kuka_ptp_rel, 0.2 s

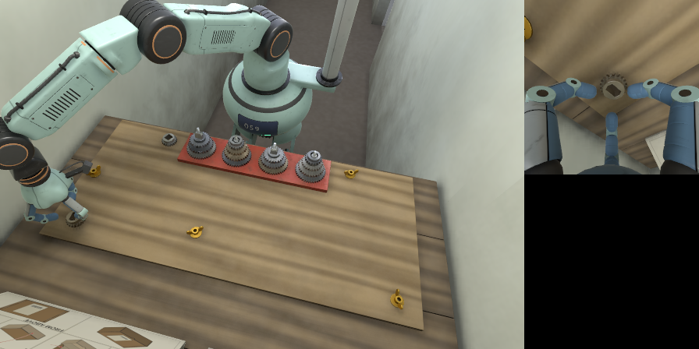R joints 32 53 50 6 68 -53, 548 -353 49, 0 0 -100, 94 33 0, 46, tips 0 -31 133, 27 16 133, -27 16 132. Torso joints 209. Base. Camera 805 176 730, -58 -11 -81, -24 97 3

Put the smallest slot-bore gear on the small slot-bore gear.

PTP_REL {A1 -0.22, A2 1.35, A3 -0.24, A4 0.02, A5 -1.13, A6 0.11}
GRIP(41.3)
SET_thumb({thumb_x 0.0, thumb_y 3.0, thumb_z -0.1})
SET_index({index_x -4.6, index_y -1.7, index_z -0.1})
SET_middle({middle_x 4.0, middle_y -3.1, middle_z 0.1})
